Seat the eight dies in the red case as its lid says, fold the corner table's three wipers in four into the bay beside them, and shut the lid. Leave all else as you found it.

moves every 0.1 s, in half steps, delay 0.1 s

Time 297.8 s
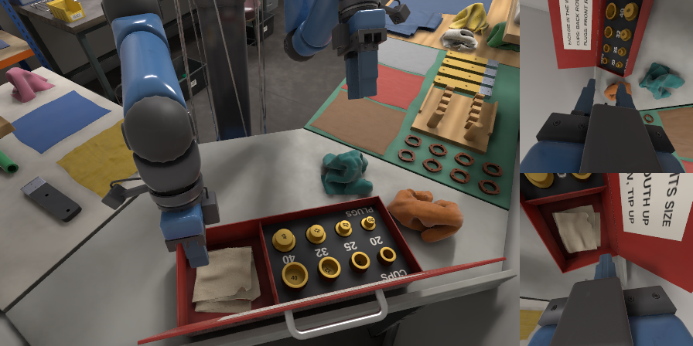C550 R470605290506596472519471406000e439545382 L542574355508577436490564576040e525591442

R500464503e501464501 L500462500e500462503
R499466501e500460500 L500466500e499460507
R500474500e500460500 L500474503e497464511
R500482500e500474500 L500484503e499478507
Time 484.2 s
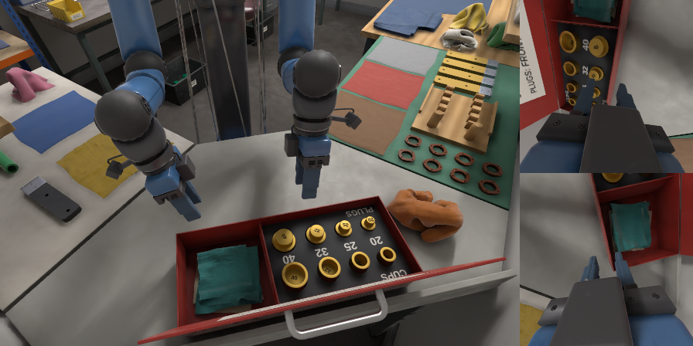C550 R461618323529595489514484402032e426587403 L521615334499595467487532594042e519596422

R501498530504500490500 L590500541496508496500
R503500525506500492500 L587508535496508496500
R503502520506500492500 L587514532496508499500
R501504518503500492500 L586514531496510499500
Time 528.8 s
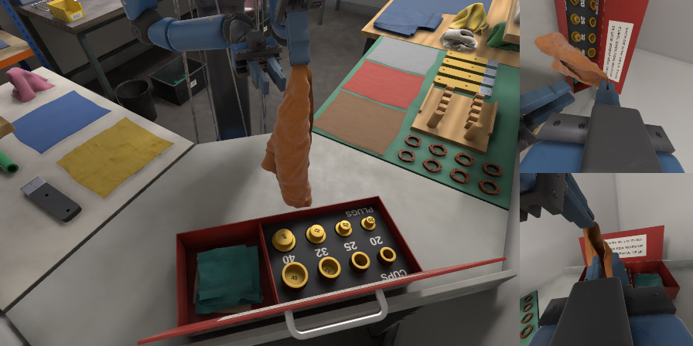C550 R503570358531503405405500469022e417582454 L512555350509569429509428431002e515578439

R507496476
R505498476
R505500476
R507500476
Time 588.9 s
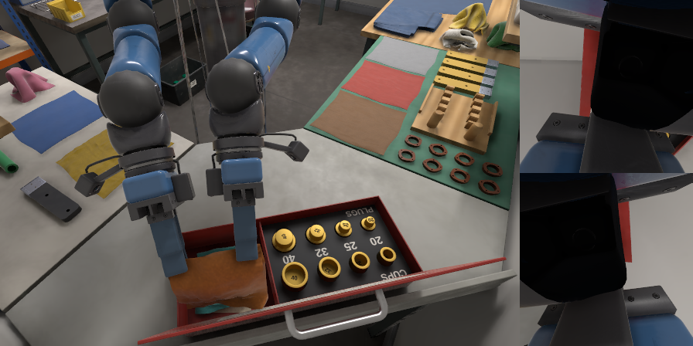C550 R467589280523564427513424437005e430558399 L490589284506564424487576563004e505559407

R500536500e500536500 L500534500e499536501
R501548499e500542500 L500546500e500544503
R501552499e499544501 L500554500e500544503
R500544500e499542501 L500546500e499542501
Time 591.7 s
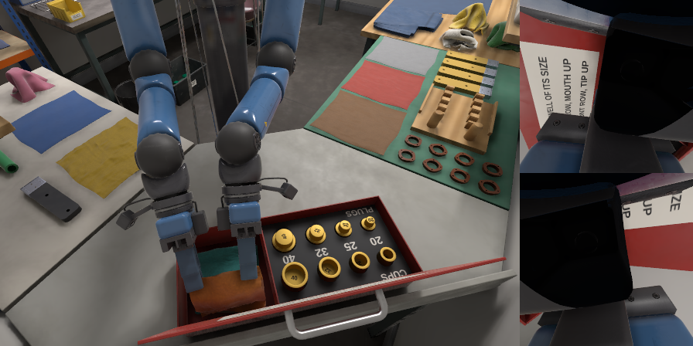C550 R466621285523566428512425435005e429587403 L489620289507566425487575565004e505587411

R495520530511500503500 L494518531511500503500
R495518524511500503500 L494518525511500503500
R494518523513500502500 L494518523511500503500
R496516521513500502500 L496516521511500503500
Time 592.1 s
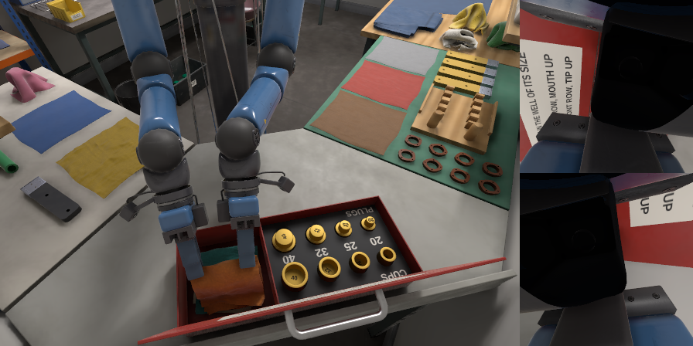C550 R465625292522572434514431429005e428590406 L488625296505572431486569571004e506590414

R496514518511500503500 L496514518513500502500
R497512517511500503500 L497514517513500502500
R497512514514500503500 L497512514511500503500
R498512513514500503500 L498512513511500503500
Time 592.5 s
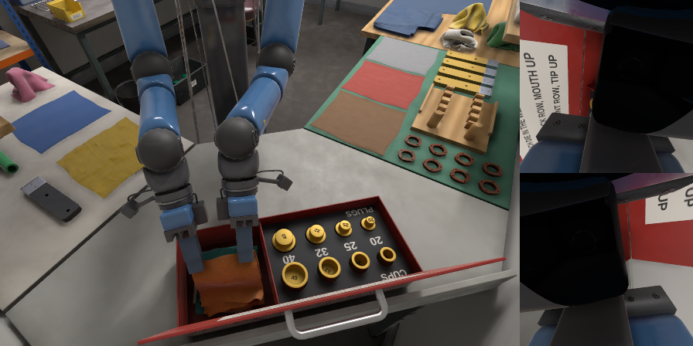C550 R464628296521578441515438423005e428590407 L487628300504578438485562577004e505590414

R498514513511500503500 L498512513513500502500
R497514514511500503500 L498514513513500502500
R496512513513500502500 L496512513513500504500
R497510511513500502500 L496512513513500504500
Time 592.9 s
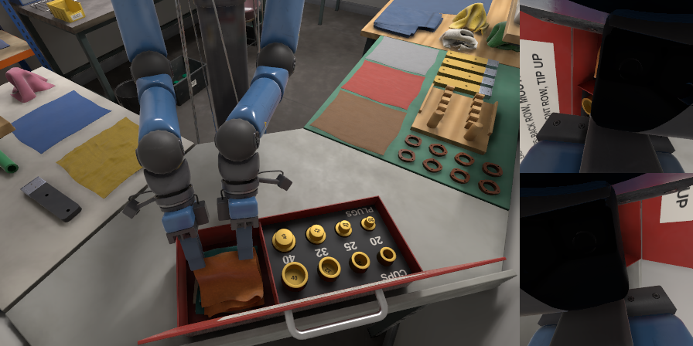C550 R464631299519584448516446418005e428589405 L487631303503583445484555582004e505589412

R498510510511500503500 L498512513511500503500
R500512511511500503500 L500512511513500502500
R498512513513500502500 L500510508513500502500
R498512510513500502500 L498512510511500503500
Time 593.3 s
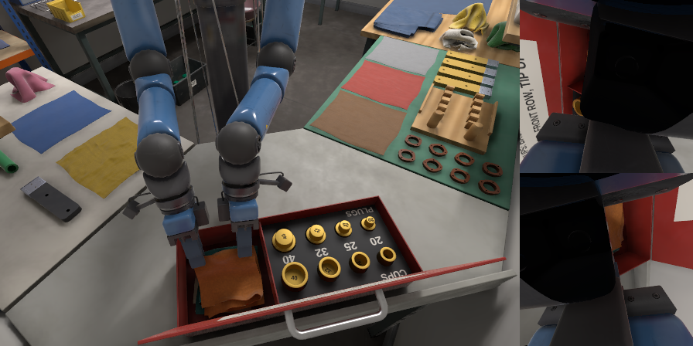C550 R463634301518588456517454413005e429587403 L486634306501588453482546587004e505587411

R497510508511500503500 L498512510511500503500
R497512508511500503500 L498510510514500503500
R498512510511500503500 L497510508514500503500
R497510508513500502500 L497512508513500502500
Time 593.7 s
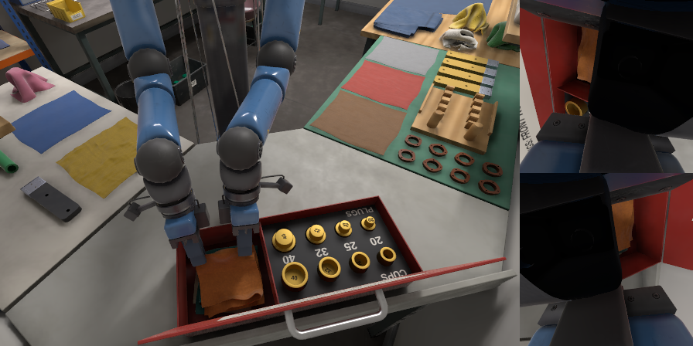C550 R463637303516592465517462409005e430585400 L486637308499592461482538591004e505585408

R497510508513498502500 L497512508511500503500
R499512507513498504500 L498512510511500503500
R501512507511500503500 L500512508513500502500
R500512508511500503500 L500510506513500502500
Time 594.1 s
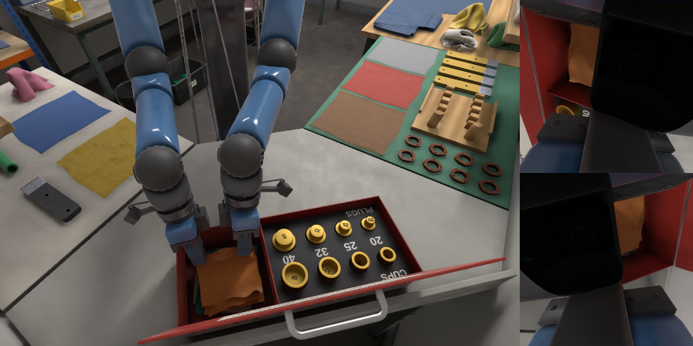C550 R462639305514595474519471406005e430581397 L485640310497595470481529594004e505583405

R499510507513500502500 L497510506513500504500
R499510504513500502500 L497510506511500503500
R499508504508500503500 L500508506510500502500
R499504504504500501500
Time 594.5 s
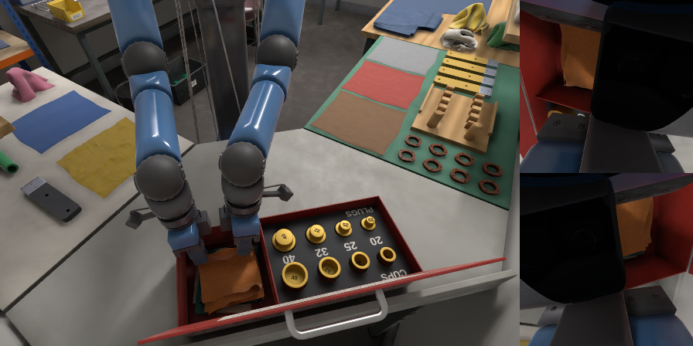C550 R462642306513598482519480404005e432577392 L485642311496598479481520596004e505579401

hold
hold
R500498500500500500504 L499500501500500500510
L500500500500500500505
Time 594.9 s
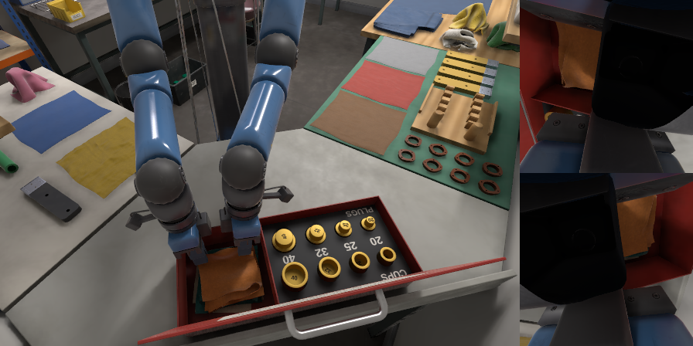C550 R462643306512598484519482403005e432576392 L485643311495598481480518596004e505578400

R500500500503500500507 L501500501503500500508
R500500503507500501500 L500500503507500501500
R500498503507500501504 L499498504508500503500
R500496506507500501500 L499496504508500503500
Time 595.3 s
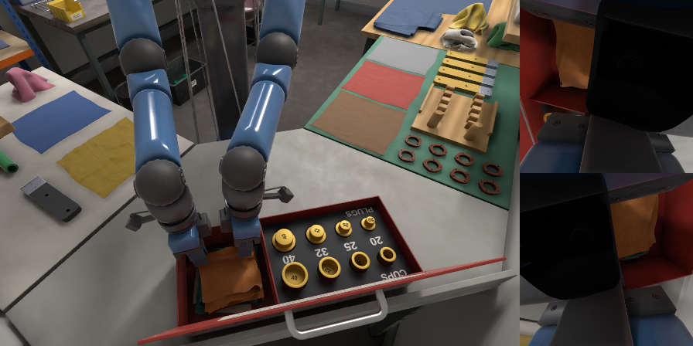C550 R462643307512598487519485403012e432574390 L485643311495598483480515597014e505576399

R498498510508500503500 L499496507508500503504
R498498510510500502500 L498498510510500502500
R498496510510500502500 L498496510508500500500
R497496511508500503500 L497496511507500501500
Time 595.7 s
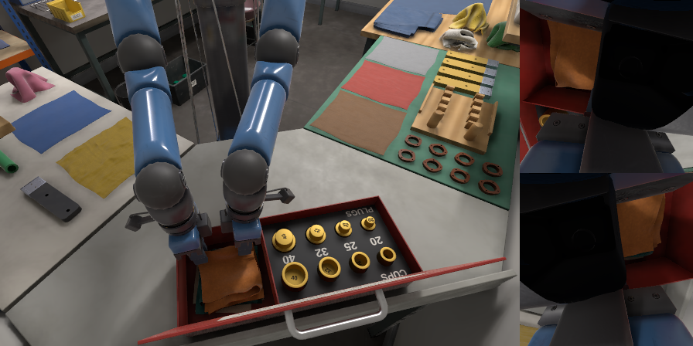C550 R462642308511599493519491402016e433571388 L485642313493599490480508598016e505573396

R497492511507500501500 L497494511507500501500
R498490510 L498490510
R499484507500500500500 L499484504500500500500
R500478503497500500500 L499478501497500500500
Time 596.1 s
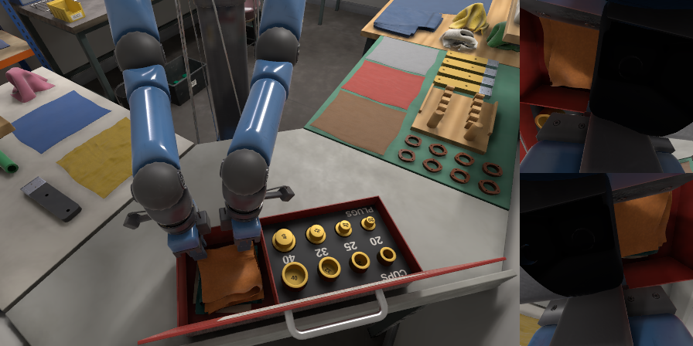C550 R461641310510600498519496402016e433570387 L484641315492600495480504598016e505573396

R501474499494500500500 L500474500494500500500
R500474500493500499500 L500474500493500499500
R500466500493500499500 L500466500493500499500
R499458499490500498500 L501456501490500498500
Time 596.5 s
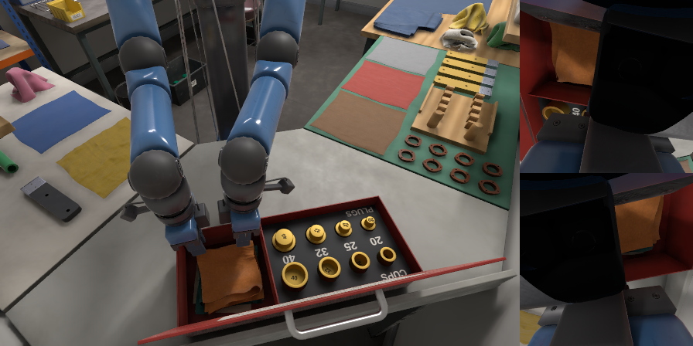C550 R462636310510599494519492402016e432574390 L484636315493599491480507598016e505576398

R500450500486500497500 L500448500487500496500
R500448503486500497500 L500448500487500496500
R500452500489500497500 L500454500489500497500
R500464500493500499500 L501466501490500498500
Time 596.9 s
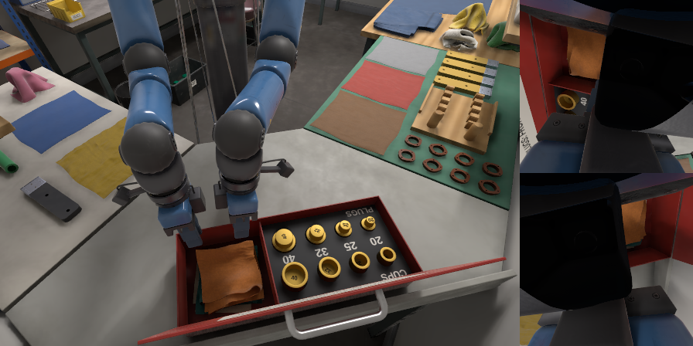C550 R461625310512598485519483403016e431579395 L484625315495598482480517597016e505580402

R500478500496500499500 L500478500
hold
L499498499
hold
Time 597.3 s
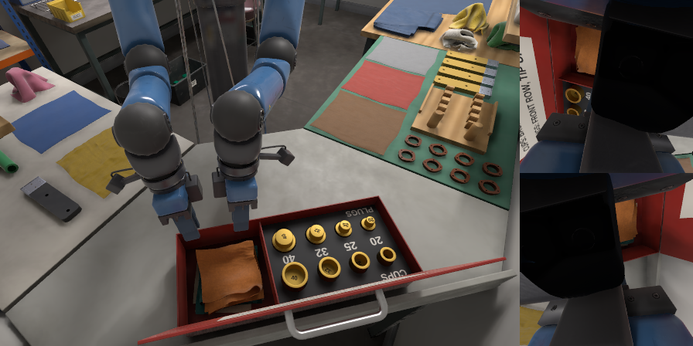C550 R462620310513597481519479404016e431581396 L484620315496597478480521596016e505581404

hold
R497496511497500500500 L511490500496500499520
R496494521496500501500 L525478497492500497500
R493492532494500500500 L542462498489500494500
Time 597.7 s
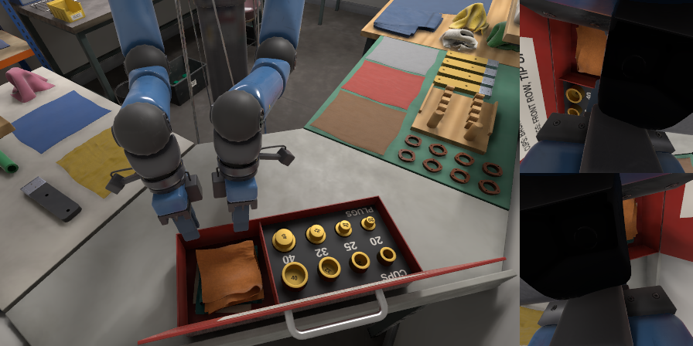C550 R461620311513597480519478404016e430581397 L485619314496597477481522596016e505582404

R491490539493500499500 L558448496485498493500
R491492542493500499500 L567440494480498491500
R492492541493500501500 L569440491480498491500
R492492541493502501500 L571446484483498491500
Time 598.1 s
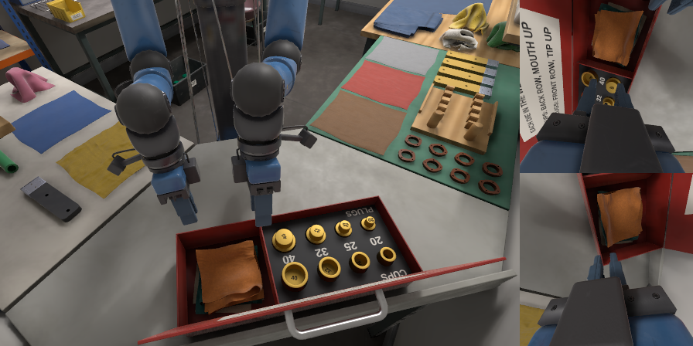C550 R460618319514596475519473406016e429589405 L497609313501594466481534592036e509584406

R494494542494502500500 L570454474485498493500
R494496542496500499500 L564464465487500496500
R494498542496498499500 L563470458490500496500
R495498544497500500500 L561474457490498496500
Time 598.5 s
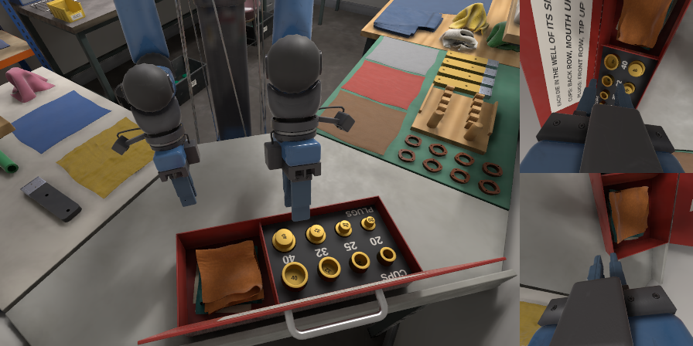C550 R458616328513595471518469407016e427595414 L512599308506589455482546587036e514584405

R495500544497500500500 L560474455490498496500
R495500544497500500500 L558474457490500496500
R497500545497500500500 L561474457489500497500
R498500544497500500500 L561474457489498497500
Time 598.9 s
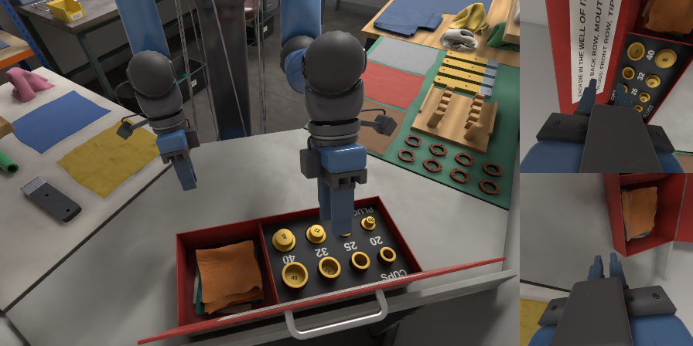C550 R457616338514594468518466408016e425599423 L525593298509585449483552584036e520579399

R497500542497500500500 L560474458492498497500
R495500544499500499500 L558474460492500497500
R495500544499500499500 L557474461490500496500
R497500537497500500500 L544480468492500497500
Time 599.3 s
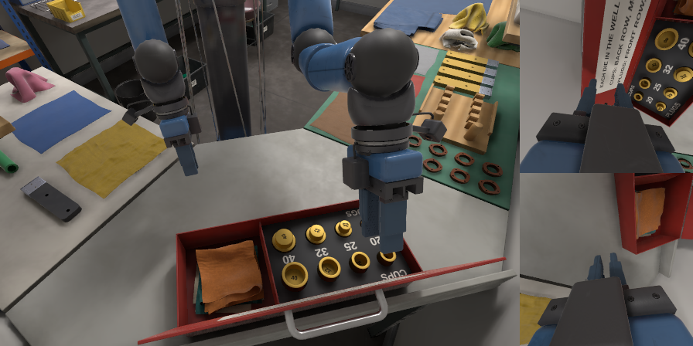C550 R456616348514593466518464409016e422603431 L539587288511581443484558580036e526572394

R498500527 L530486479
R500500514 L514492489
R499500504 L504496499499498499500
L500500500
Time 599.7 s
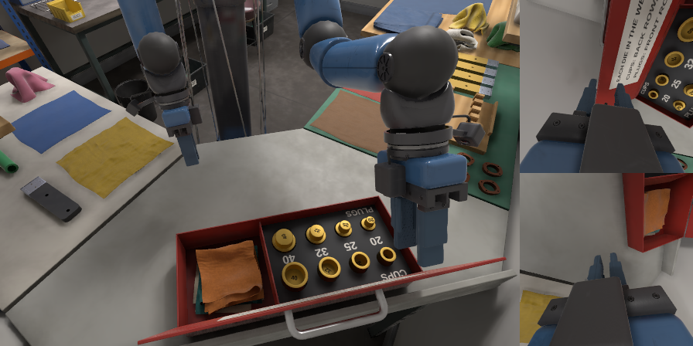C550 R456616354514592465518462409016e421604437 L546584283512579440485561578036e529568391

hold
hold
hold
L501506496
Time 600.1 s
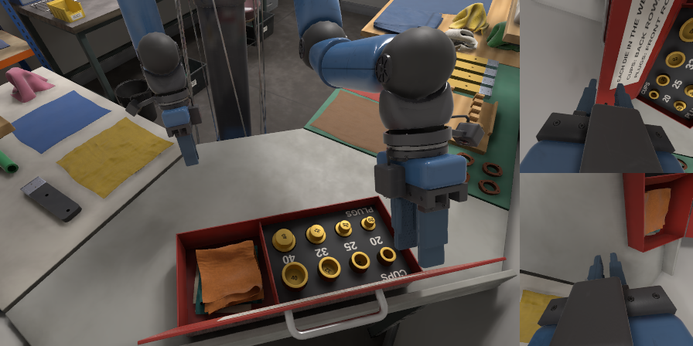C550 R456616354514593465518463409016e421604437 L546584283512579440484562577036e529568392

L502514490
L502518487
L503518486
L503518486
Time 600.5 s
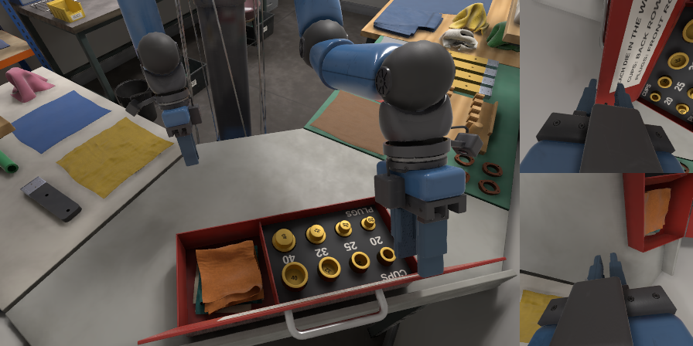C550 R456616354514593465518463409016e421604437 L546588280512579440484562577036e529568391

L504516487
L503516489
L502514490500500500497
L500506497
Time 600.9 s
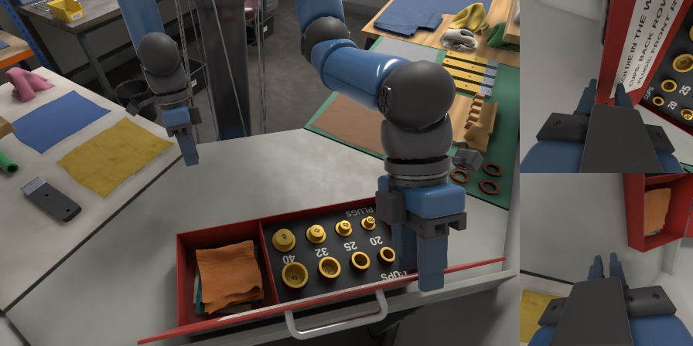C550 R456616354514593465518463409016e421604437 L547592278512579440484561577036e529566390

L499498504497500500495
L497496511
L497496514
L497498517
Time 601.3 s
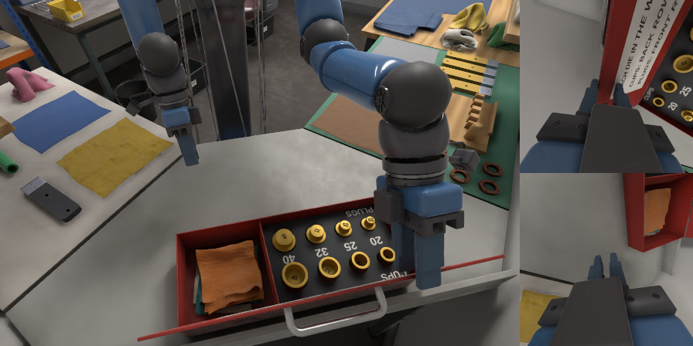C550 R456616354514593465518463409016e421604437 L547591279513578438484563576031e529567391

L497498517500500500496
L497498517
L497500520500500500500
L496498521499500499500
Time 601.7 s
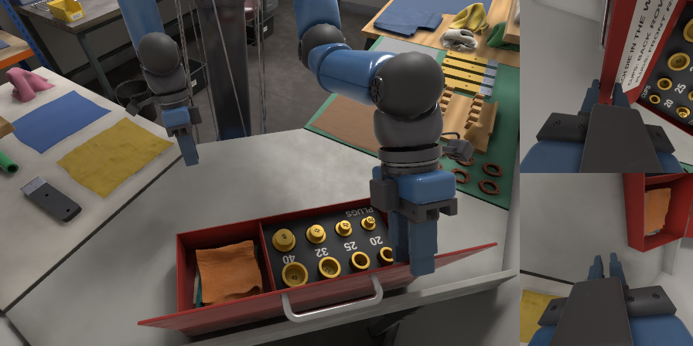C550 R456616354514593465518463409016e421604437 L546590282513577438485563576027e529570393

L495498524497500500496
L495498524
L495500524
L494500523499500499500
